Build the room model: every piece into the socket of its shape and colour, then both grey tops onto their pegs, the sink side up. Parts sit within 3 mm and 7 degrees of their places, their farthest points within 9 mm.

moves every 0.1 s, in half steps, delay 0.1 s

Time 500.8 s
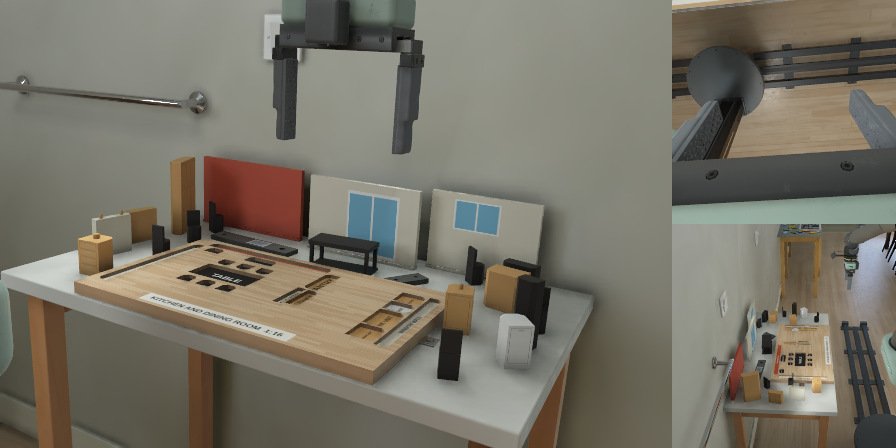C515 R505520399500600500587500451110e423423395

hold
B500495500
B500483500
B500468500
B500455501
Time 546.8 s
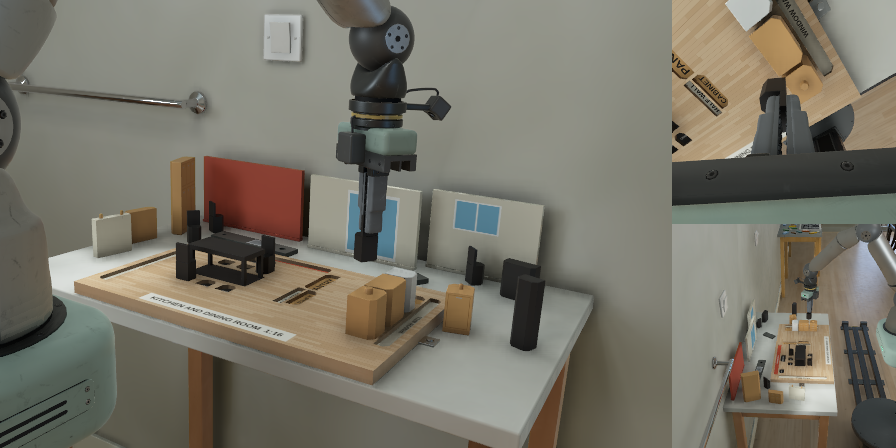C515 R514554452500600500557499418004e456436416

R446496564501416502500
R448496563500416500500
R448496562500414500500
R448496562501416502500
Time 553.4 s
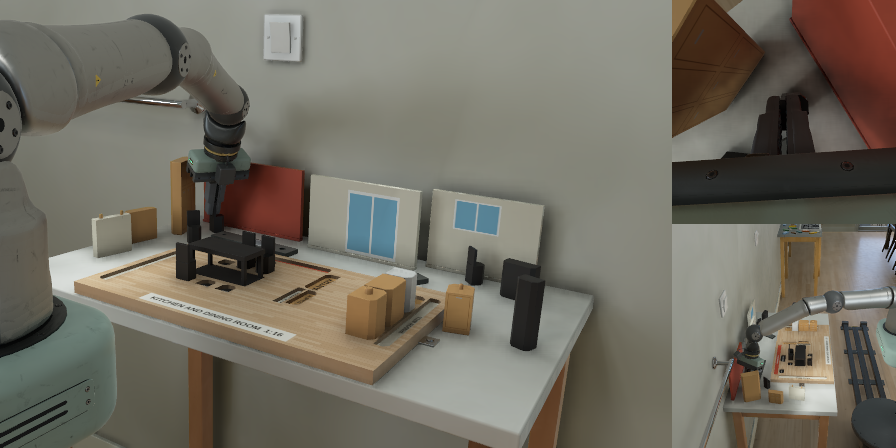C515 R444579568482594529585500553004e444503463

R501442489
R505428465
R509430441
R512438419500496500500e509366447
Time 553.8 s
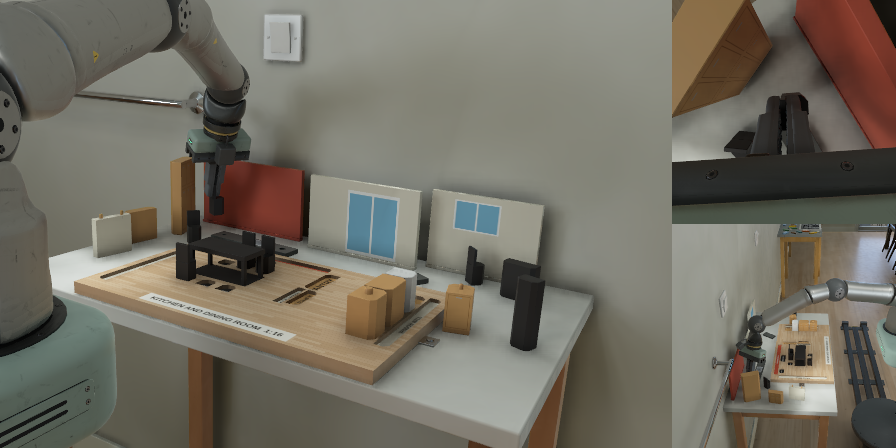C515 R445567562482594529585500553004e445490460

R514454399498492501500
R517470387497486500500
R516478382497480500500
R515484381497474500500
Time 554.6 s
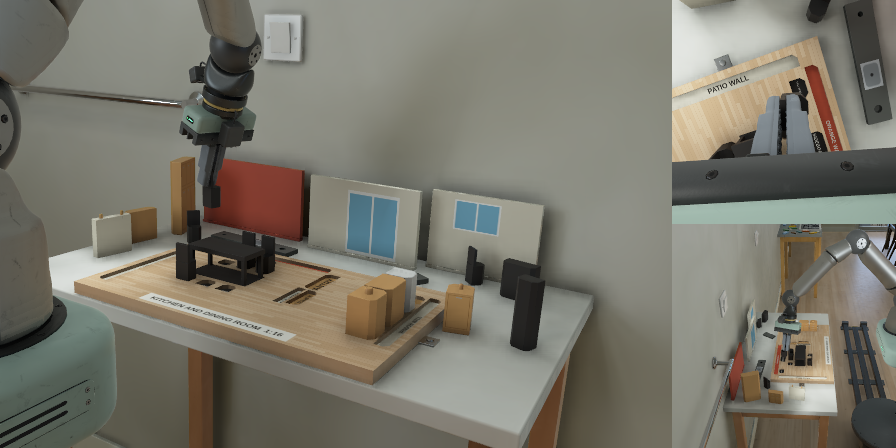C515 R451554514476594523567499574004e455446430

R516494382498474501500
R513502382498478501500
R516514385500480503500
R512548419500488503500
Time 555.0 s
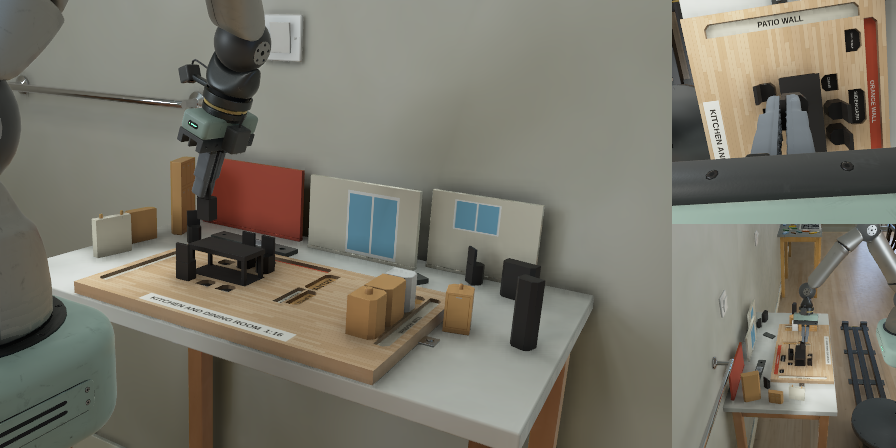C515 R455554487472594518552499585004e460436414

R506586462498496501500e535530528
R501592492e533542548
R500570497
R500538497
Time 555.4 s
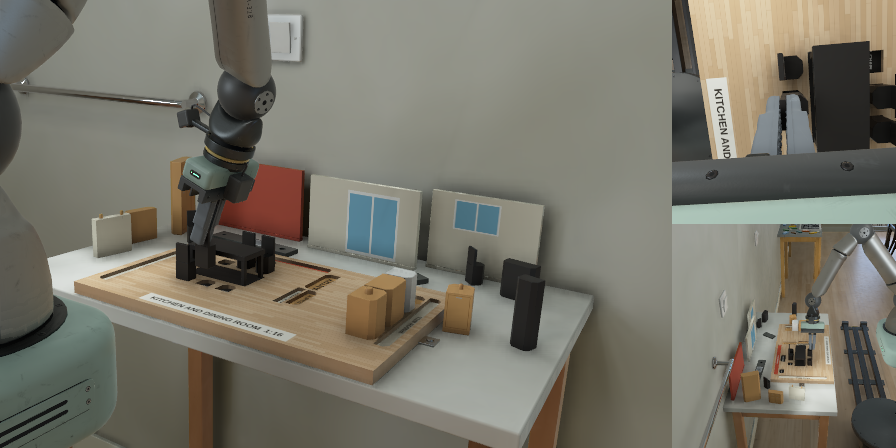C515 R456570479470594517549500587004e467440416

R500514500
hold
hold
R501502502
R500506503
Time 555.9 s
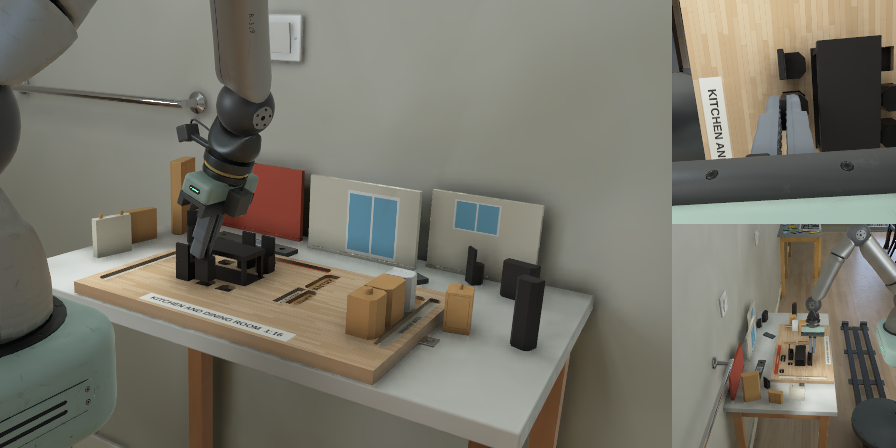C515 R456573479470594517549500587004e469443419

R498514501
R500516500
R502510499
hold
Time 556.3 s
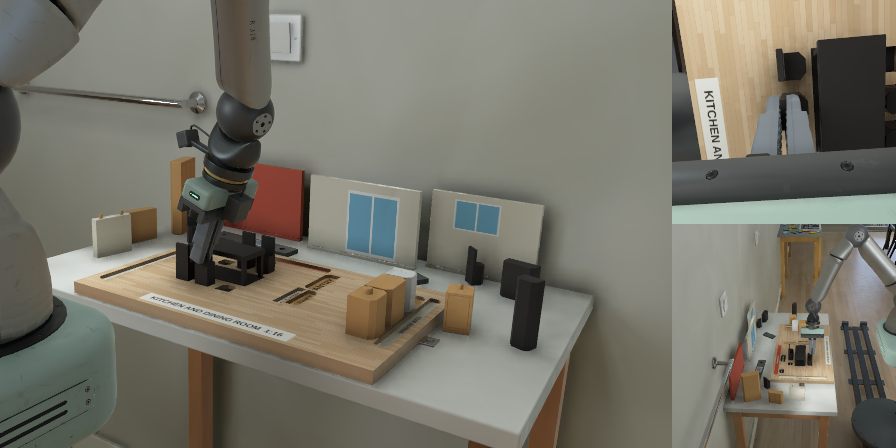C515 R456576479470594517549500587004e470445420

R500500500
hold
R500500500500498500510
R500500500500498500509
hold
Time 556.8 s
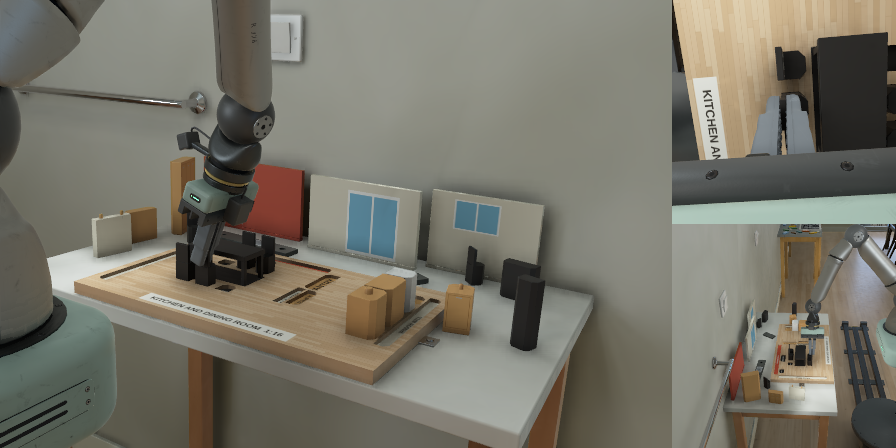C515 R456576479470594517548500587014e471445420

hold
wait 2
R500468500
R498432504
R485416522500494497500
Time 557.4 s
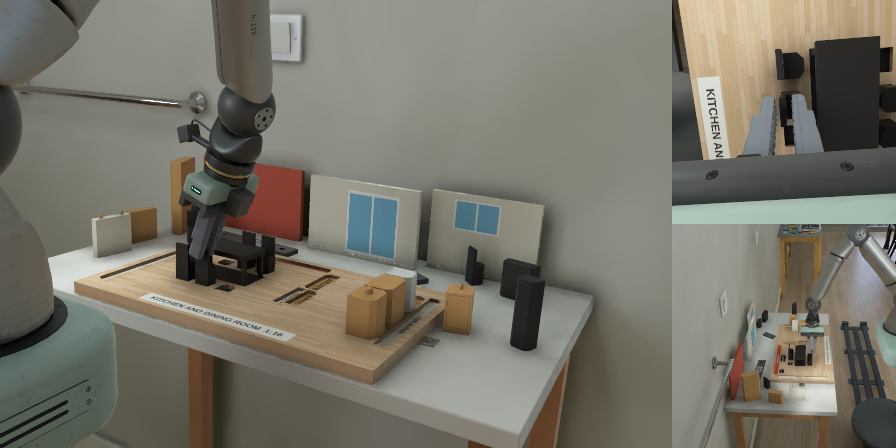C515 R456571480470594517548500587013e469444419

R469422548502486496500
R452452574504468489500
R441484596508450481505
R434504607508438478500
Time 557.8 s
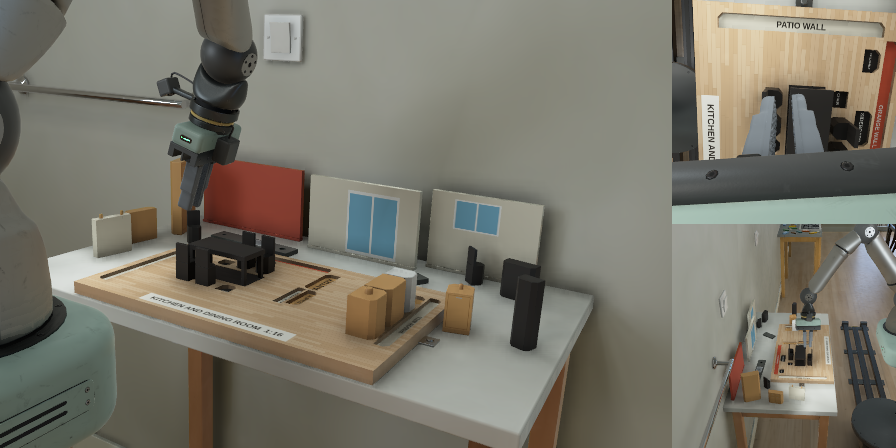C515 R448558492474595514531495595013e460438417

R434510607507430477511
R434510607507424477500e451558583
R434512607504422476505e448566582
R434514604502424478500
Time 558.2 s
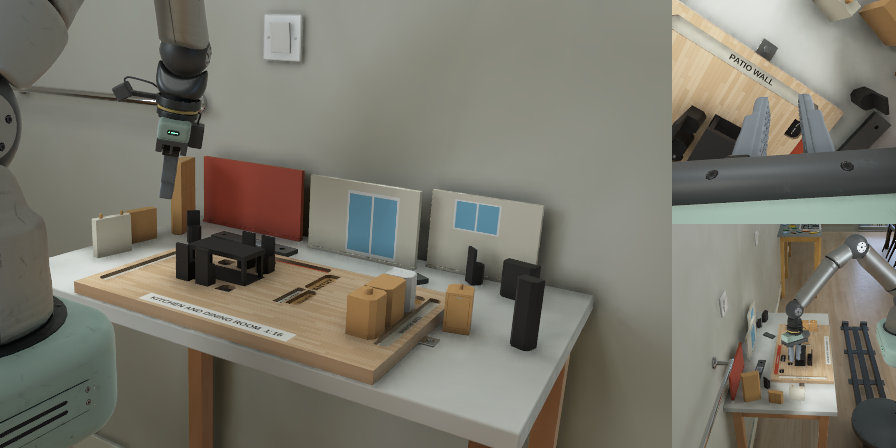C515 R433559516485599507475489596029e450449435

R437520604501426482506
R439526600497436484500
R443532595497446487500
R457538571498462491500
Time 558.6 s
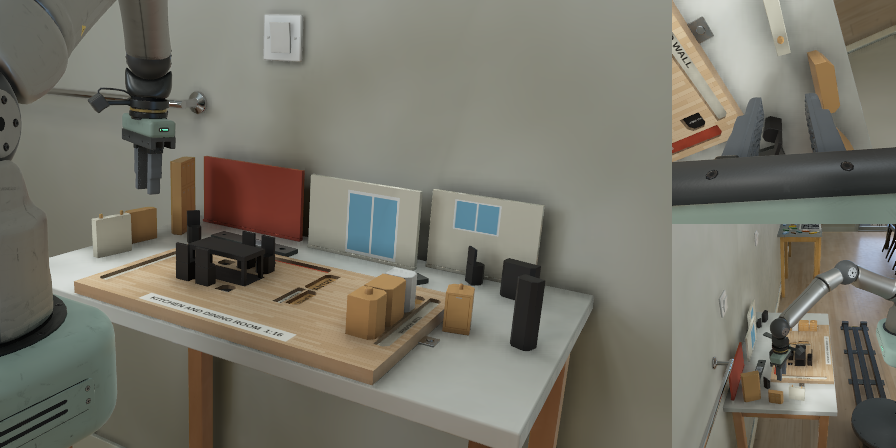C515 R419564538497600501429497571035e439470453

R474544541499480496500
R489532519502492499500
hold
R501500502
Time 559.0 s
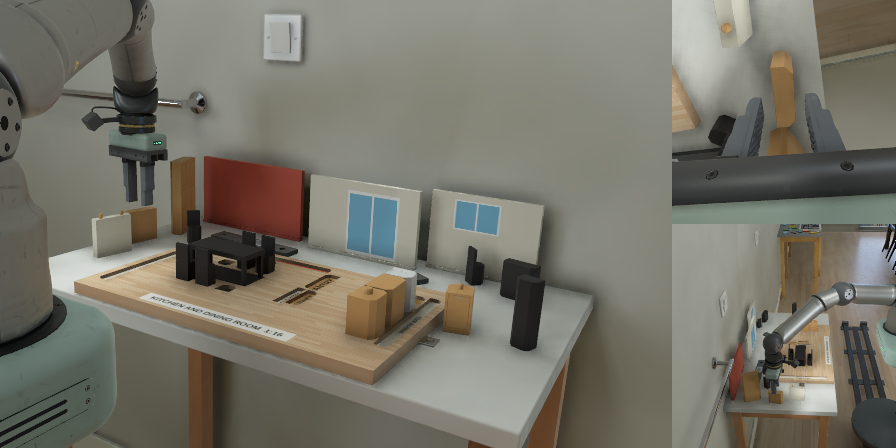C515 R414572546500600500420500559035e431488461

hold
hold
R500512500
R499530498
R499538498
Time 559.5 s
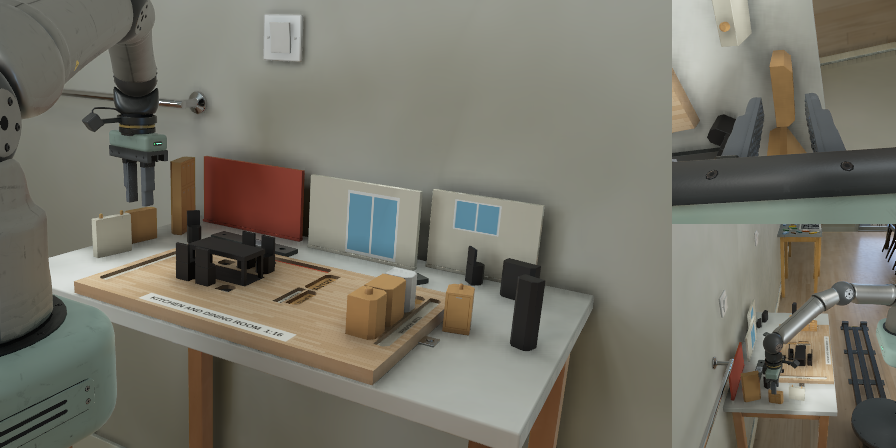C515 R414572547500600500420500560035e431489461

R500534500
R500522500
hold
hold
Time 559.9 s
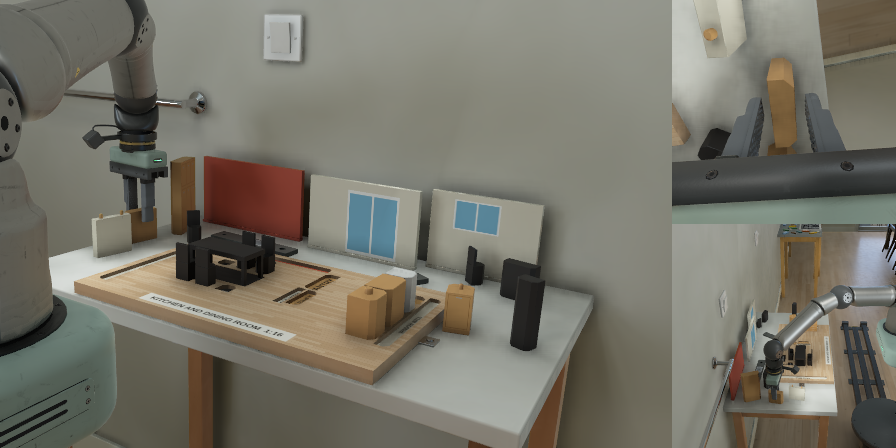C515 R414579546500600500420500560035e431492462

R501500502500502500473
hold
R500500500
hold
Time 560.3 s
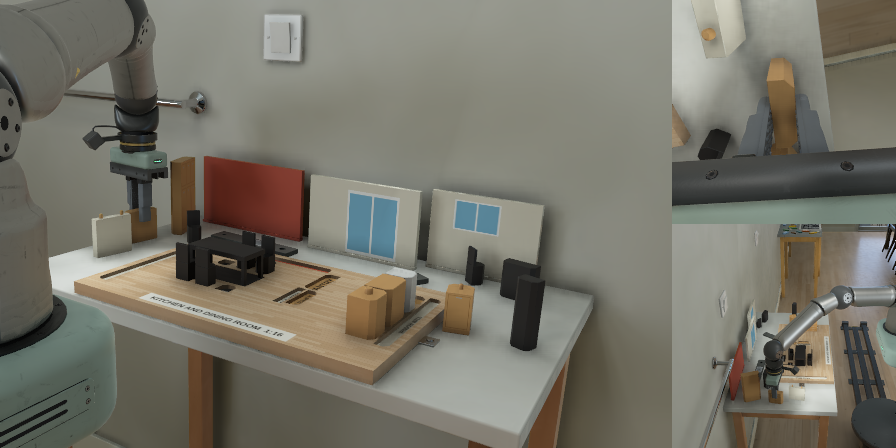C515 R414579547500600500420500560018e431492462

hold
hold
R500466500500506500500
R503430497500518500500
R513400487500538500500
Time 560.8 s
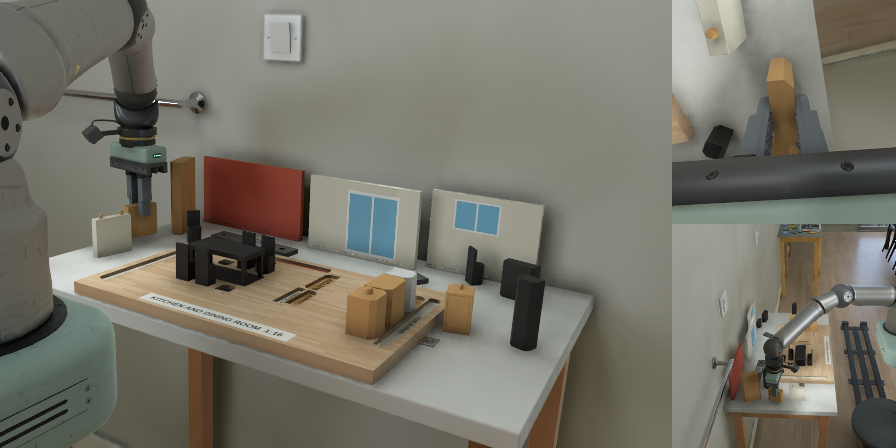C515 R414574547500600500423500563018e431491462

R527392473498556501500
R554406449498572501500
R576434429500580500500
R586460418500586500500
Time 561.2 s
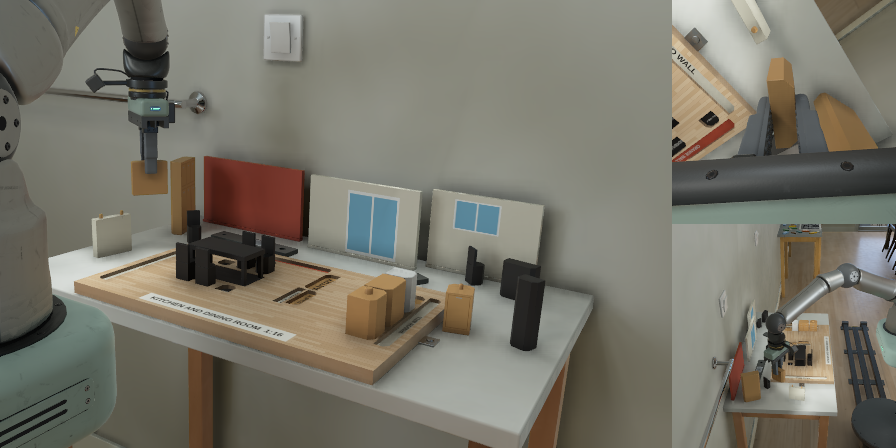C515 R423554538500600500460499591018e435471454

R587478417497590500500
R586494418497592500500
R584502420499592498500
R583504421500592500500e504454453
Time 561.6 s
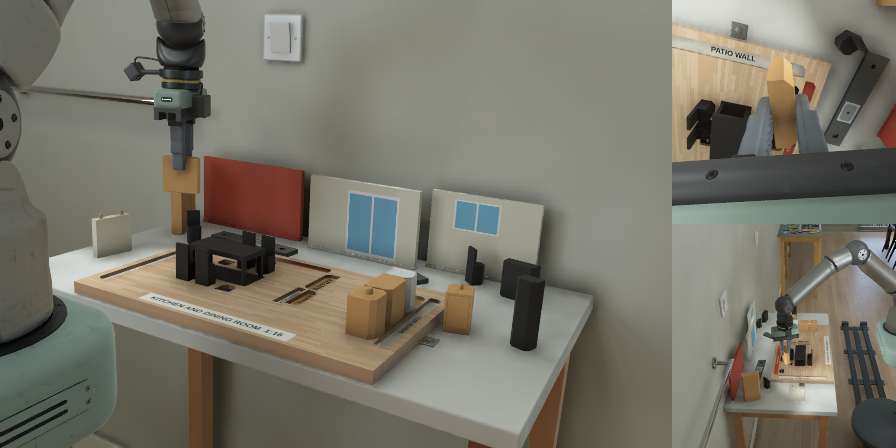C515 R442550520500600500528500596018e442452440

R581508422500590500500
R581512422497590500500
R583514421497592500500
R587516420500592500500
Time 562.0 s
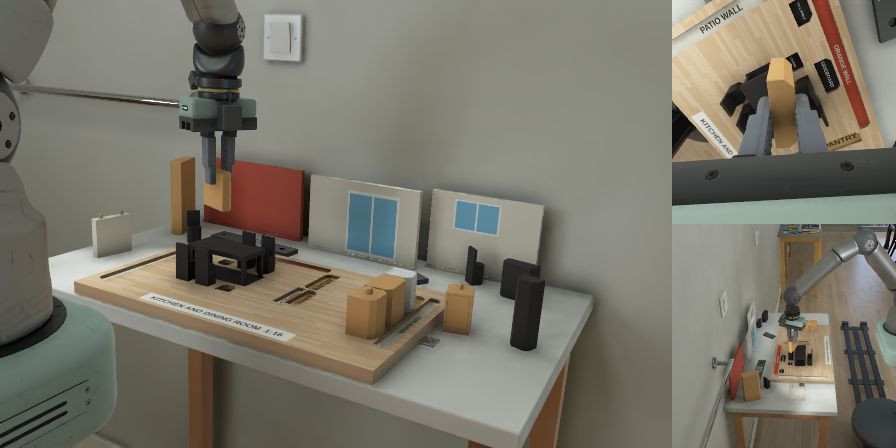C515 R460552502500600500583500555018e443443431

R589520416500590500500
R589528416499586498500
R587536417499582498500
R583550421500572500500
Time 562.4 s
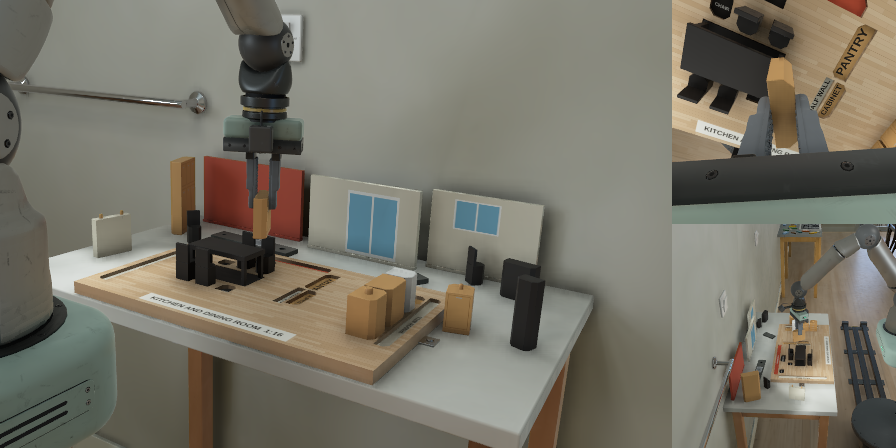C515 R480557484500600500599500490018e447439425

R576564429500560500500
R551566452500538500500
R524556476499518498500
R507532492499508498500
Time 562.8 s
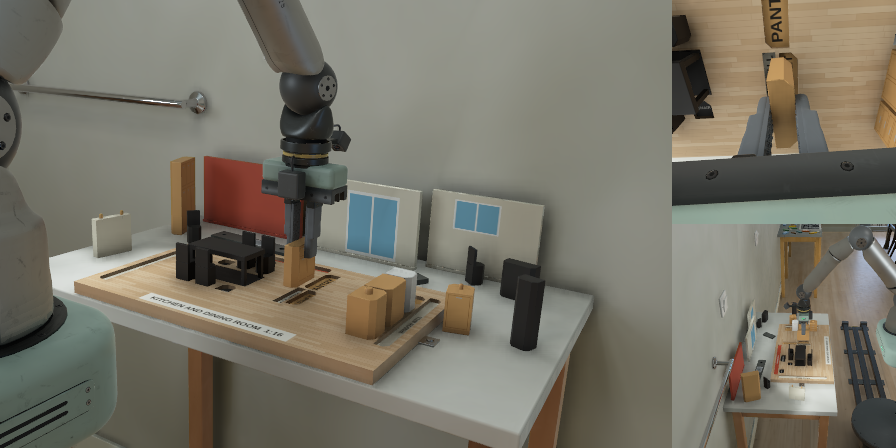C515 R494571471500600500588500453018e454442426

R502510499500502500500
hold
hold
hold
